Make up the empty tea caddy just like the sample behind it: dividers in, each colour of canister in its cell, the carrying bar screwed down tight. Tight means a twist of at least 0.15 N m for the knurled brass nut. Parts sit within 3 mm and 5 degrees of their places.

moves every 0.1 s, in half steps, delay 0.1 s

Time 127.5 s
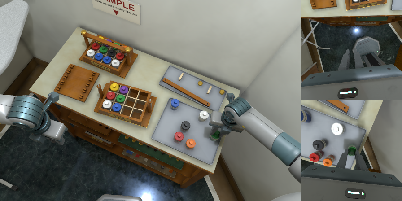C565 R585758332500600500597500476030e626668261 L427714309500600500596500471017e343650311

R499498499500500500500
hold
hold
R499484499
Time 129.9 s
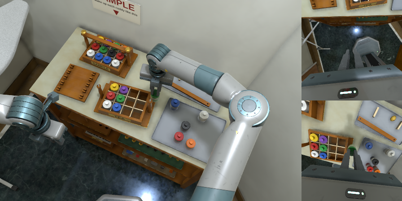C565 R513738373500600499597500476015e573653315 L427714310500600500596500471017e343650311

R392506541
R412516532
R440524520
R468526511
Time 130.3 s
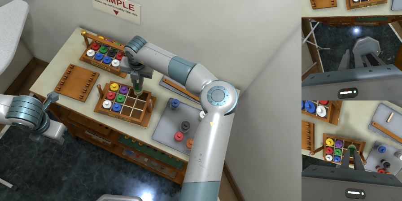C565 R494739380500600499597500476015e555655323 L427714310500600500596500471017e343650311

hold
hold
hold
hold
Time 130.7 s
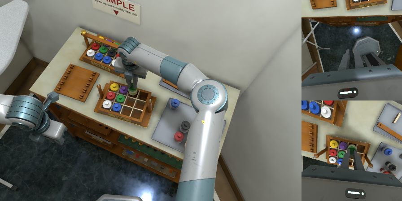C565 R490742382500600500597500476015e551658324 L427714309500600500596500471017e343650311

hold
hold
R504498496
hold
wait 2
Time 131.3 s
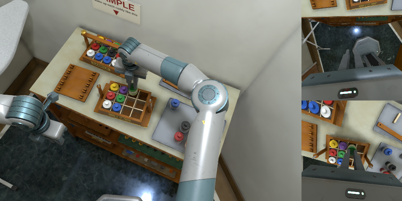C565 R490742382500600500597500476015e552658324 L427714309500600500596500471017e343650311

R501498499
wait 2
R501508499
R500518497
R500534497
R500544497
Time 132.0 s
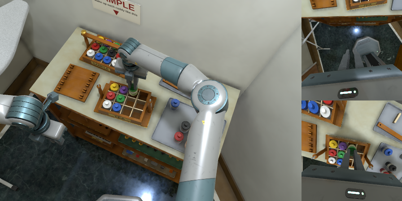C565 R490744382500600500597500476015e551659324 L427714309500600500596500471017e343650311

R500550497
R501550499
R501540499
R501528499
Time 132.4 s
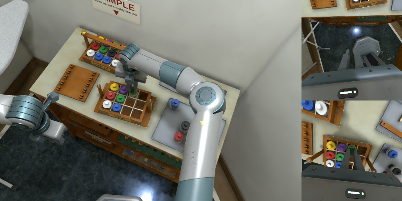C565 R490752382500600500597500476015e551664325 L427714310500600500596500471017e343650311

R500514497
R501508496
hold
R503500497500500500512
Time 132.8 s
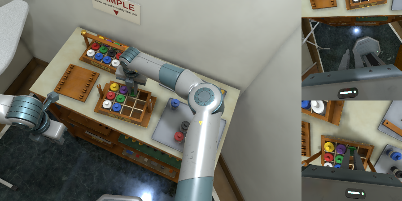C565 R490756382500600500597500476015e551666326 L427714309500600500596500471017e343650311

hold
hold
hold
hold
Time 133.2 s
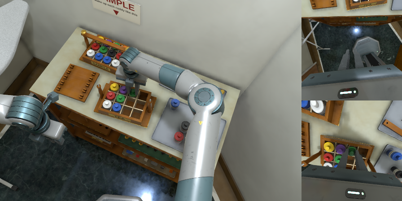C565 R490756382500600500597500476027e551666326 L427714310500600500596500471017e343650311

hold
R506474497e494484500
R514452494500500500503
R545442488
R580450477
R605466468
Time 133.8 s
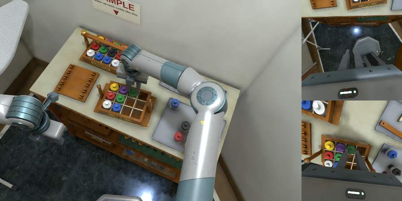C565 R492751381500600500597500476030e553662324 L427714310500600500596500471017e343650311

R618478461
R618490452e602488454
R615494447e599486448
R610496440
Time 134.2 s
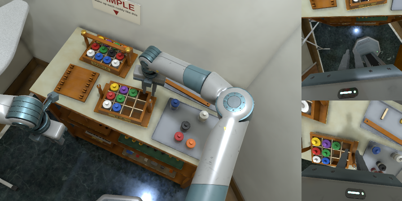C565 R511746375500600500597500476030e571658317 L427714309500600500596500471017e343650311

R606498433
R603498427
R599500420
R594502413
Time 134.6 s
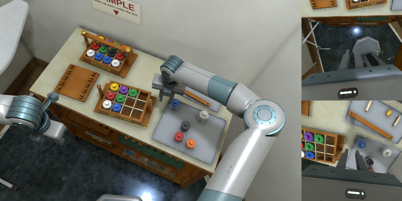C565 R529746365500600501597501476030e588656306 L427714309500600500596500471017e342650311

R589506410e582500423
R579514412e573506426
R565520421
R544528440
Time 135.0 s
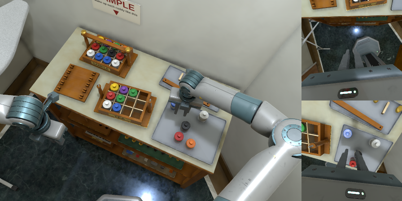C565 R545747350500600501597501476030e604657292 L427714309500600500596500471017e343650311

R527530463
R511522480
R505510491
hold
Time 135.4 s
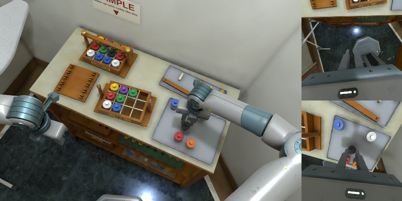C565 R551752342500600500597500476030e610660286 L427714309500600500596500471017e343650311

R500498497
hold
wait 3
R496498499
hold
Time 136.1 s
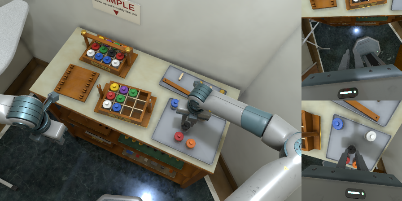C565 R552753342500600500597500476030e610660285 L427714309500600500596500471017e343650311

hold
hold
hold
R499510499
R497522497501500499500
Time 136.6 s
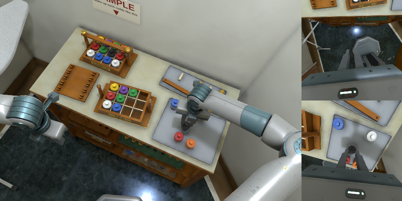C565 R551753342500600500597500476030e610660286 L427714309500600500596500471017e343650311

R497528497
R497524497
R499516499
R499510499
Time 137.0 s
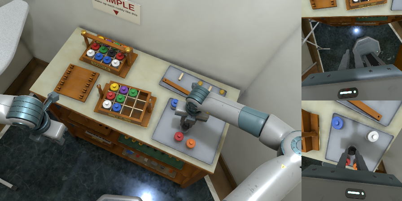C565 R551757342500600500597500476030e610662287 L427714310500600500596500471017e343650311

hold
hold
hold
R500498497500500500470
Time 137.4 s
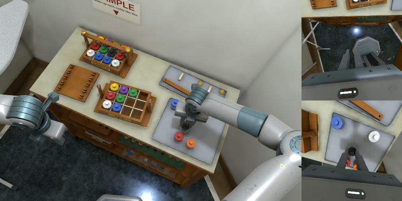C565 R551758342500600500597500476030e610663287 L427714309500600500596500471017e343650311

hold
hold
hold
R499484499
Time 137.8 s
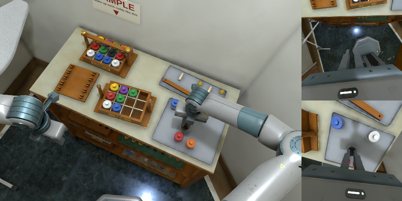C565 R551758342500600500597500476015e610663287 L427714309500600500596500471017e343650311

R500460500
R486434497e493464499
R460416492
R428418492
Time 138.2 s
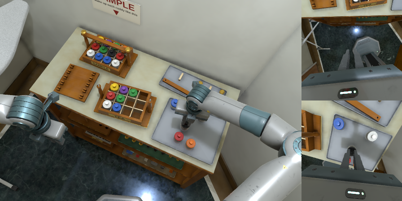C565 R550751342500600501597500476014e610660286 L427714310500600500596500471017e343650311

R398434494
R381454500
R373472508e414470575
R370480520e405476578
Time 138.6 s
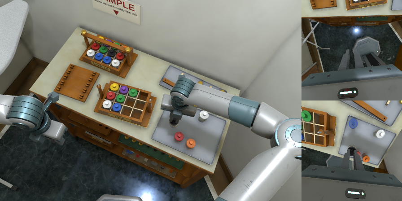C565 R533741342501600500597499476014e602653293 L427714309500600500596500471017e343650311

R372484530e397482579
R376486542e396490574
R381488555e391496570
R388490567e391502565
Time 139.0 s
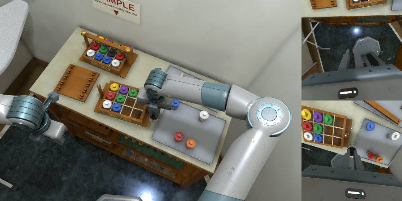C565 R511738348501600500597499476014e585649306 L427714309500600500596500471017e343650311

R394492579e390510560
R404498583e392518555
R417506584e399526547
R436516572e417530537
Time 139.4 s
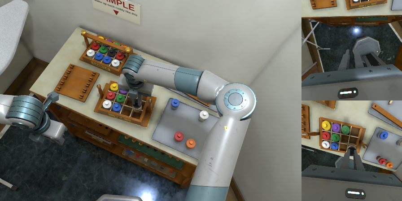C565 R493738361501600499597499476014e566649317 L427714310500600500596500471017e343650311

R459526552
R479524530
R493516513
hold
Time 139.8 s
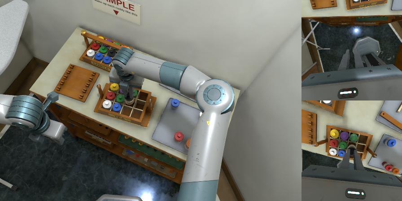C565 R486742370501600500597499476014e554654322 L427714310500600500596500471017e343650311

hold
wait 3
R504498498
R506498497
hold
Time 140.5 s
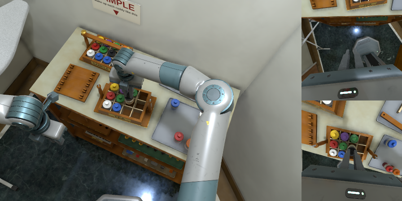C565 R486742370500600500597500476014e554655323 L427714310500600500596500471017e343650311

hold
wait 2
R501506499
R501518499
R503534497
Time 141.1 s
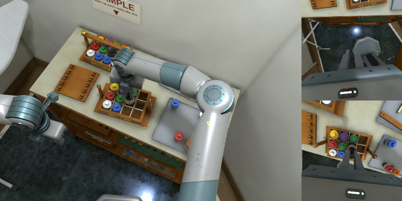C565 R486743370500600500597500476014e554655323 L427714309500600500596500471017e343650311

R503544497
R501550499
R501550499
R501542499
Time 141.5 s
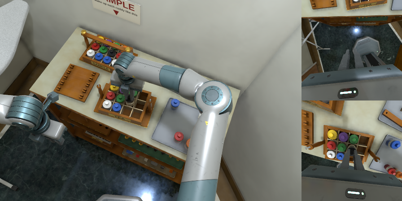C565 R487750370500600500597500476014e554659324 L427714310500600500596500471017e343650311

R501528499501500501500
R503514497
R503506497
R503502497
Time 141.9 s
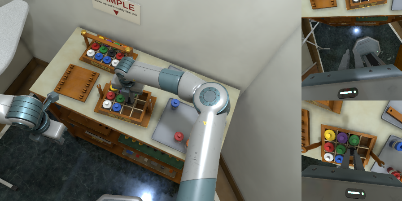C565 R487756370500600500597500476014e554663324 L427714310500600500596500471017e343650311

R501500499500500500513
hold
hold
R500498497
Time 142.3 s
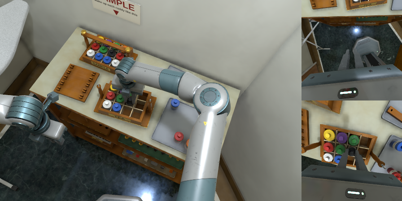C565 R487756370500600500597500476027e554663324 L427714309500600500596500471017e343650311

hold
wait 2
R506474500500500500503
R516452501
R548442507e531468485
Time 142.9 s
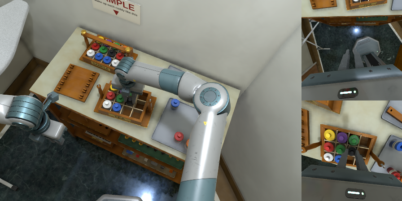C565 R487754371500600500597500476031e554663324 L427714310500600500596500471017e343650311

R582450512
R611466517
R625480514
R629490507
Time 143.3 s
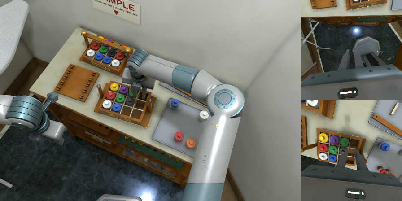C565 R501747373500600500597500476030e562658321 L427714309500600500596500471017e343650311

R629496501e580502463
R629500493
R626504487
R617512482
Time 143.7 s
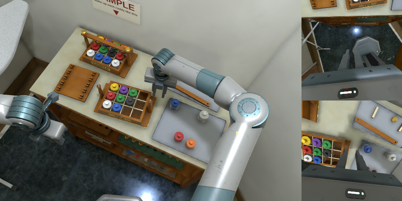C565 R523746373500600500597500476030e578658314 L427714309500600500596500471017e343650311

R603522479
R575530483
R546530486
R521522492
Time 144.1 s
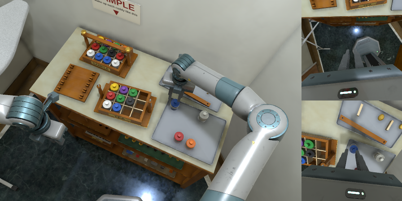C565 R539750371500600500597501476030e590660306 L427714309500600500596500471017e343650311

hold
hold
R500498497
hold
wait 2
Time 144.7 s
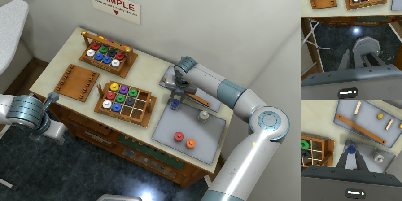C565 R541753370500600500597500476030e592662305 L427714309500600500596500471017e343650311

hold
R499496499
hold
hold
R499498499
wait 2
R499512499
R497524497
R499528499
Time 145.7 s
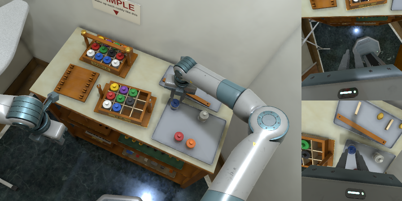C565 R540753370500600500597500476030e591662305 L427714309500600500596500471017e343650311

R499524499e492510509
R500516500
R500508497
hold
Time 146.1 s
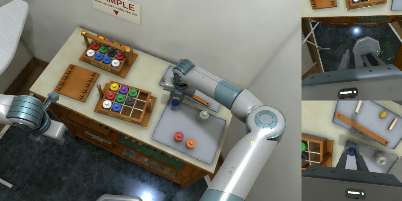C565 R540758370500600500597500476030e591664306 L427714310500600500596500471017e343650311

hold
hold
R500498500500500500470
hold
hold
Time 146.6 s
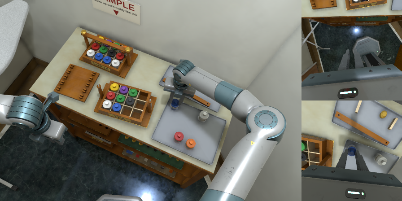C565 R540758370500600500597500476020e591664306 L427714309500600500596500471017e343650311

R500498497
R500486497
R500462497
R488438486
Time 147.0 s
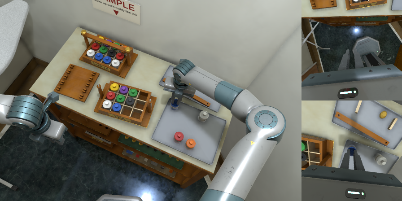C565 R540757370500600500597500476015e591664306 L427714310500600500596500471017e343650311

R468424464
R441430443
R418442430e482456502
R401458430e468462513
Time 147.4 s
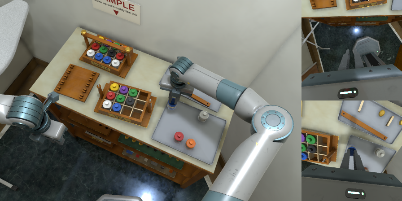C565 R534746364500600501597500476015e592658304 L427714309500600500596500471017e343650311

R390470436e455470524
R383476449e439476535
R376478464e423478543
R374480481e409482549
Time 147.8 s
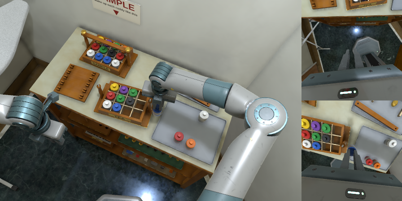C565 R515741355500600500597500476015e585652307 L427714309500600500596500471017e343650311

R371482499e398490552
R376490514e396500550
R386500524e396510547
R409512526e413518539
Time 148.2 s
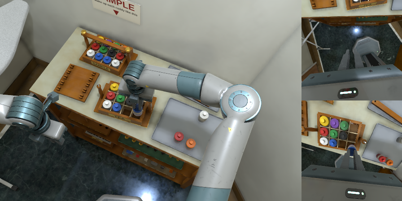C565 R494738355501600500597499476015e569649316 L427714310500600500596500471017e343650311

R437522523e437522528
R465522513
R486514506
hold
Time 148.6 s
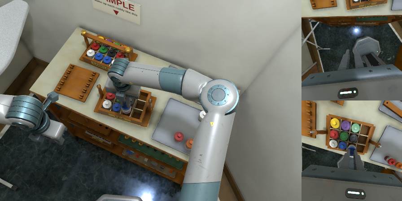C565 R483742359500600500597500476015e556651321 L427714310500600500596500471017e343650311

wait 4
R503498497
hold
hold
hold
R504508498
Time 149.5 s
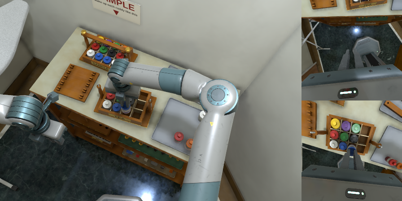C565 R483742359500600500597500476015e556652321 L427714309500600500596500471017e343650311

R504518498
R504534498
R501544499
R501550499
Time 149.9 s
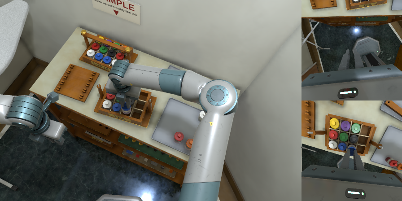C565 R483745359500600500597500476015e556654322 L427714309500600500596500471017e343650311

R501550499
R501542496
R500528497
R500516497
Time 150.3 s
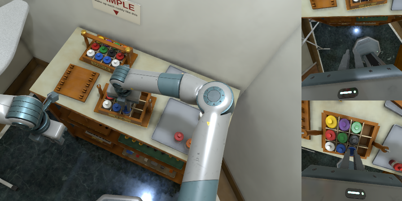C565 R483754359500600500597500476015e556659323 L427714310500600500596500471017e343650311

hold
hold
R501500499500500500512
hold
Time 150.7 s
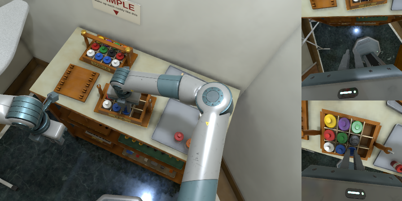C565 R483756359500600500597500476015e555660324 L427714309500600500596500471017e343650311

hold
hold
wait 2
R507472496500500500503
R517450491e517468488
